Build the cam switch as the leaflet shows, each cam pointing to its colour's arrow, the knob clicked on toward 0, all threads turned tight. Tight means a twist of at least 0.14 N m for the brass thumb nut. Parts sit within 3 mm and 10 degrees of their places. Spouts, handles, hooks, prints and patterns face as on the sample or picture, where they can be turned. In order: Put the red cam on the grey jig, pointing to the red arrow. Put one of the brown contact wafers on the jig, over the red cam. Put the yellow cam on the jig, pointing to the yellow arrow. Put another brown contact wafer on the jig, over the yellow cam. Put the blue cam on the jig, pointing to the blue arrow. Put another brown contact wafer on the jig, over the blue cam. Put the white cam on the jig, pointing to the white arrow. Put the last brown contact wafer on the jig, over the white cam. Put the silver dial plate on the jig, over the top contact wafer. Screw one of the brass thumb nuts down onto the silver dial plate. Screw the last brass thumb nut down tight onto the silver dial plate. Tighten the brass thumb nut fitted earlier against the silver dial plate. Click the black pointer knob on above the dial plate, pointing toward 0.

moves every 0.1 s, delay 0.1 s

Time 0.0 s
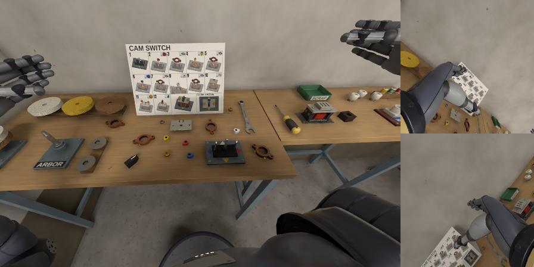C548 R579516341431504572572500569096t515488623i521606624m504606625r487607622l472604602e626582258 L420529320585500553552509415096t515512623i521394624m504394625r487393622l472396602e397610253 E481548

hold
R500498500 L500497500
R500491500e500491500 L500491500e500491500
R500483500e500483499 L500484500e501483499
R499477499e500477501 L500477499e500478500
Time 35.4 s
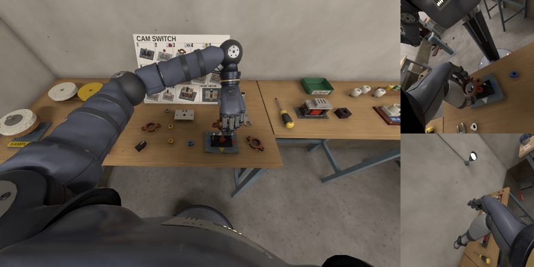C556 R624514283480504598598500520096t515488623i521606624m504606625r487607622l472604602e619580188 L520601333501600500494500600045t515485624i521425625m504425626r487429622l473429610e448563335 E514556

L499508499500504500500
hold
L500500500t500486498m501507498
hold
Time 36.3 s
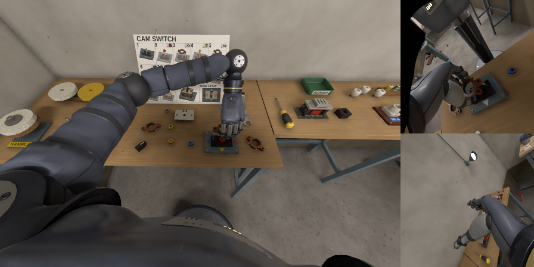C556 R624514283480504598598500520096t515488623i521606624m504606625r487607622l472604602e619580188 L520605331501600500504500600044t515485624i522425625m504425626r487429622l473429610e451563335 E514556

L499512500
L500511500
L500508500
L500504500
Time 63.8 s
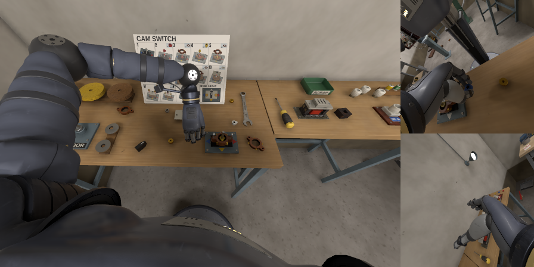C556 R624514283480504598598500520096t515488623i521606624m504606625r487607622l472604602e619580187 L488614329499600500484500599012t515467624i522441626m503439625r487445622l472444609e420541333 E514556

L508483500501466499500e476490489
L509483501501466499500e479489489
L510484501500466500500t501489497m501504498e481488489
L512486500500466500500t501490497i499507498e485488490
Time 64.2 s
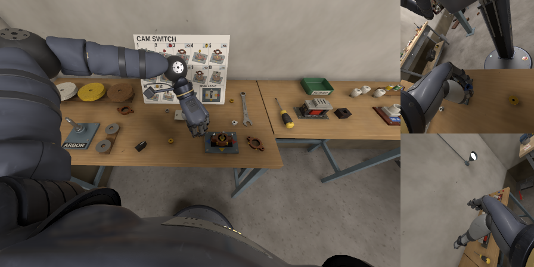C556 R624514283480504598598500520096t515488623i521606624m504606625r487607622l472604602e619580188 L492607330500600501437499578012t515467624i522441626m503439625r487445622l472444609e410536328 E514556

L513487500500466500500e488484490
L515488500500466499500e492480491
L516489500500466499500e499474492
L516491500500467500500t501488496i499508497e504473494
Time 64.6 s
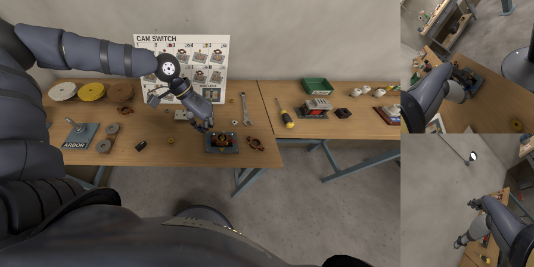C556 R624514283480504598598500520096t515488623i521606624m504606625r487607622l472604602e619580188 L498601330499600501407499537012t515467624i521441626m504439625r487445622l472444609e405529324 E514556

L516493501500469500500t502485496i499509497m500505498e511471496
L515494501500472499500t502485495e518464495
L513496500500476500500e524462495
L511497500500478500500t502487496e522473496
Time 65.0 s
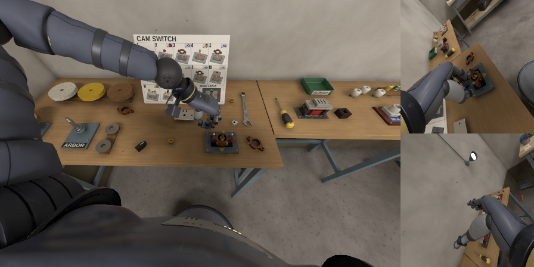C556 R624514283480504598598500520096t515488623i521606624m504606625r487607622l472604602e619580187 L505598330499600501400499494012t515466624i521440626m504439625r487445622l472444609e409516322 E514556

L512498500500477500500t501491497i500507497m500504498e514492502
L513499500500476500500e509509509
L514499502500474500500t501489496i499508497
L516500502501470499500t501486496
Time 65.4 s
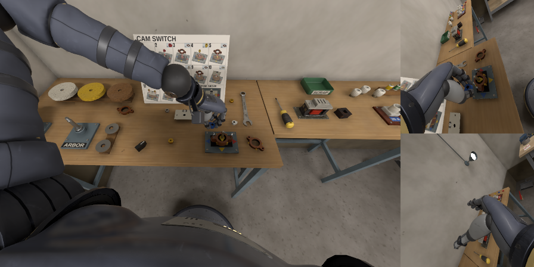C556 R624514283480504598598500520096t515488623i521606624m504606625r487607622l472604602e619580188 L510598330499600500408499461012t515467624i522441625m504439625r487445622l472444609e416511323 E514556

L518502501501467499500t501485495i499509497m501505498
L519504500501466499500e541506513
L518507501501466499500e548503511
L514510501500467499500e548505508
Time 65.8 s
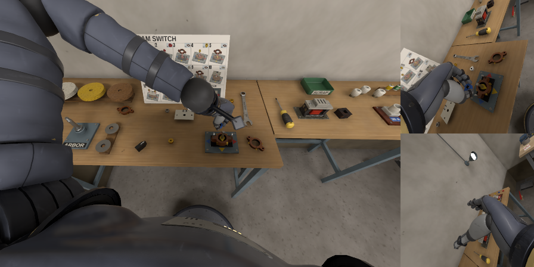C556 R624514283480504598598500520096t515488623i521606624m504606625r487607622l472604602e619580188 L518599330499600501437500423012t515467624i521441625m504439625r487445622l472444609e429514328 E514556

L510512501500470500500
L505512500500478500500
L502510500501487500500t501491497i500507498m500504498
L500506500
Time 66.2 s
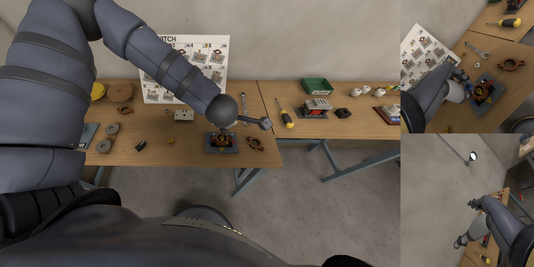C556 R624514283480504598598500520096t515488623i521606624m504606625r487607622l472604602e618580187 L521604331499600501470501404012t515467624i521441625m504439625r487445622l472444609e446518331 E514556

L499502500500499500500i499507498
hold
hold
hold
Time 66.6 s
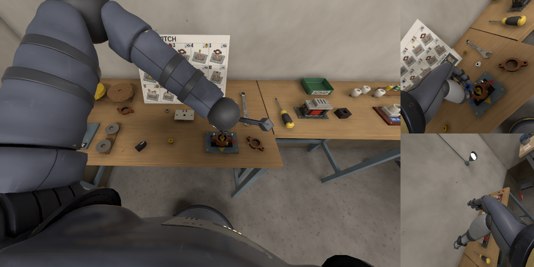C556 R624514283480504598598500520096t515488623i521606624m504606625r487607622l472604602e619580188 L522605331499600501473501404012t515467624i521441625m504439625r487445622l472444609e448519332 E514556

L500501500500498500500
L500503500500497500500
L500505500500497500500
L500506500500497501500
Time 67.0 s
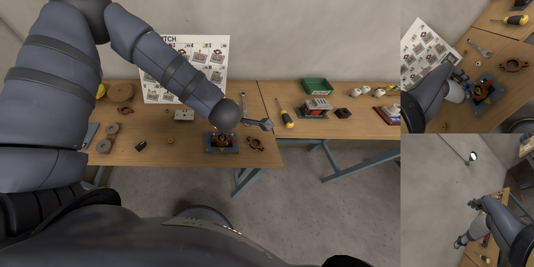C556 R624514283480504598598500520096t515488623i521606624m504606625r487607622l472604602e619580188 L522606331499600501476501403012t515467624i521441625m504439625r487445622l472444609e449519332 E514556

L500505500
L500504499t501489497e501507502
L499503500500500500500t501487497i500508498e499508502
Lt501485496i500509497m500505499
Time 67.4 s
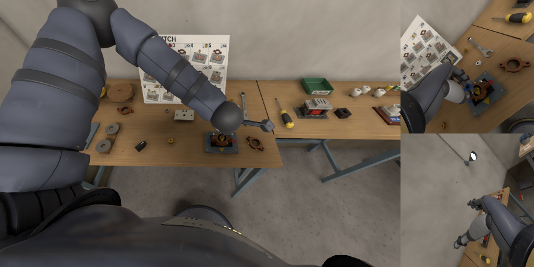C556 R624514283480504598598500520096t515488623i521606624m504606625r487607622l472604602e618580188 L522607331499600502478501403012t515467624i521441625m504439624r487445622l472444609e450521332 E514556

hold
Lt502485495
L499501500
L499504500
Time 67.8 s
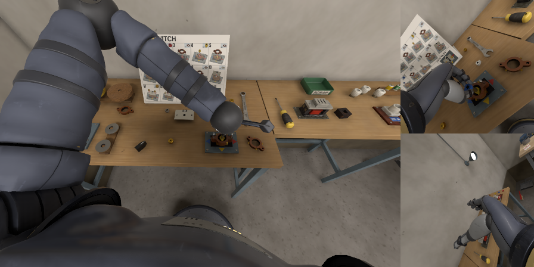C556 R624514283480504598598500520096t515488623i521606624m504606625r487607622l472604602e619580188 L522607331499600502478501403011t514467624i522441626m503439625r487445622l472444609e450522333 E514556

L499507500t502487496
L499513500t502486495m501506497
L499517500e501518505
L500517500e500526506
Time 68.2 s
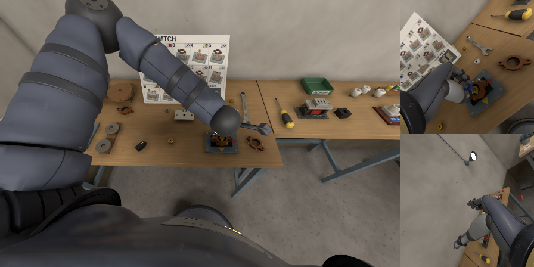C556 R624514283480504598598500520096t515488623i521606624m504606625r487607622l472604602e619580188 L522611331499600502478501403011t515466624i522441626m504439625r487445622l472444609e451524333 E514556

L500515500i499510497
L499511500
L499506500t502488496i499508497m500505498
L500503500t502486496i499509497
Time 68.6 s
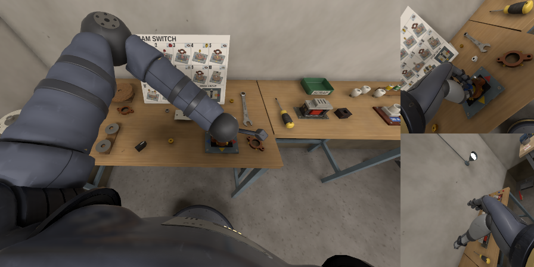C556 R624514283480504598598500520096t515488623i521606624m504606625r487607622l472604602e619580188 L522617331499600502478501403011t515467624i522441626m504439625r487445622l472444609e451532335 E514556

Lm500506498
Lt502488496i499508497m501505498
Lt502490497i499507497
Lt501491498i499506498m500504499
Lt500497500i500502500m500501500
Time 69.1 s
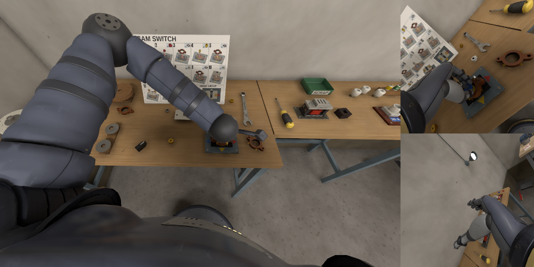C556 R624514283480504598598500520096t515488623i521606624m504606625r487607622l472604602e619580188 L522617331499600502478501403012t515467624i522441625m504439625r487445622l472444609e451533335 E514556

L499501499t500501500i500499500m499499500r500499500l500499500
Lt500502500i500498500m500498500r500497500l500497500
Lt500503500i500497500m500497500r500496500l500496500
Lt500505500i500496500m500496500r500495500l500495500
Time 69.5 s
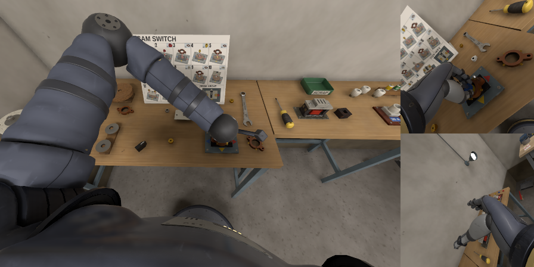C556 R624514283480504598598500520096t515488623i521606624m504606625r487607622l472604602e619580188 L522617331499600502478501403015t514468624i522439626m504437625r487443622l472442609e451533335 E514556

Lt500509500i500490500m500494500r500490500l500490500
Lt501510501i499489500r500489500
Lt501509501i499490500l500491500
L500499501t500502500
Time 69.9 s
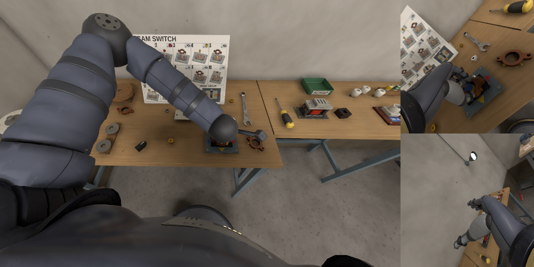C556 R624514283480504598598500520096t515488623i521606624m504606625r487607622l472604602e619580188 L522617330499600502478501403031t515477624i521430625m504431625r487432622l472432610e451533335 E514556

L500493501t500498500
L500484500i500501500
L500472500t500498500i500504500
L501464499500501499500t500504500i500498500m500494500r500494500l500495500
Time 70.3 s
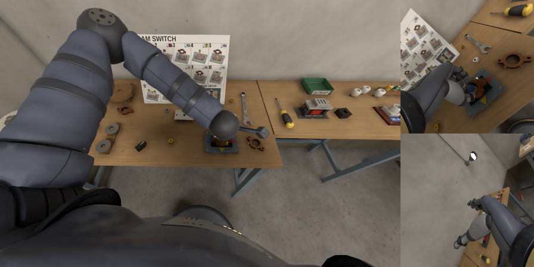C556 R624514283480504598598500520096t515488623i521606624m504606625r487607622l472604602e619580187 L521613330498600501478501403032t515477625i521427625m504431625r487430622l472428610e450531335 E514556

L507465499502504497500t500513500i500489500m500486500r500486500l501488500e494478494
L516473498505508495500t500517500i500484500m500483500r500485500l501486500
L531482497509514491500i500489500r500488500
L544491497512519488500
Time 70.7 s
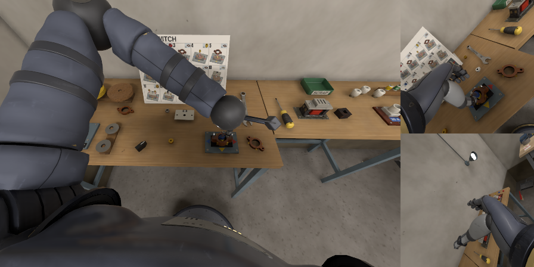C556 R624514283480504598598500520096t515488623i521606624m504606625r487607622l472604602e619580188 L527599330505600507469508405060t515490625i521415625m504415626r487416622l473414610e448522333 E514556

L551503496510521492500l500497499e525509501
L553514497505522498500e531510499
L548524499498521506500e532510497
L538531500493518512500
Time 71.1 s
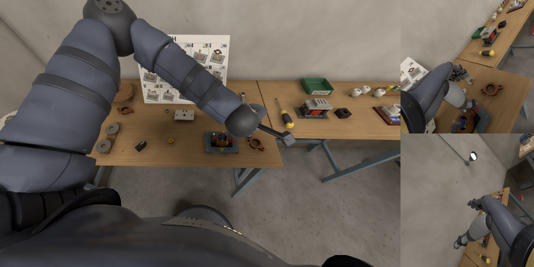C556 R624514283480504598598500520096t515488623i521606624m504606625r487607622l472604602e619580188 L549602329516598514443520421066t515494624i521413625m504412625r487412622l473410609e458525333 E514556

L524531500492515512500
L513529500493513509500
L505523501495508505500
L501516501498504502500
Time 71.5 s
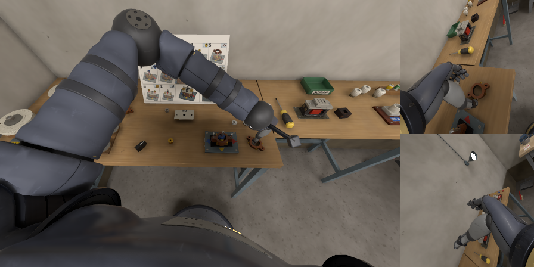C556 R624514283480504598598500520096t515488623i521606624m504606625r487607622l472604602e619580188 L558614328501600501425502434066t515494624i521413625m504412625r487412622l473410609e468530332 E514556

L500508500e500510502
hold
L499500500500500500500
hold
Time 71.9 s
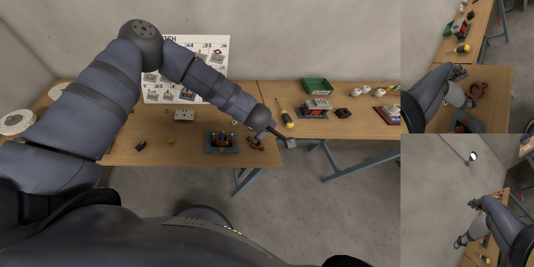C556 R624514283480504598598500520096t515488623i521606624m504606625r487607622l472604602e619580188 L558618329500600500424500435066t515494624i521413625m504412625r487412622l473410609e468534332 E514556

L500500500
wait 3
L500503500
L500507500
L500513500
